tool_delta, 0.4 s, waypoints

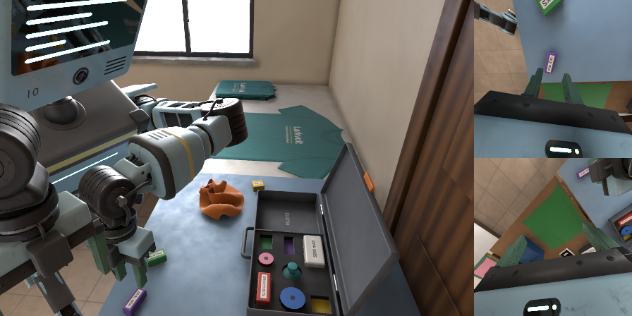R -223 346 257, 0 100 0, 59 0 81, 110. L -211 515 423, 1 100 0, 93 -1 -36, 38. Base. Camera 603, 0 50 87, 100 0 0

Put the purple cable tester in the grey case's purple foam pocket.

R500500500 L497493565500500500500
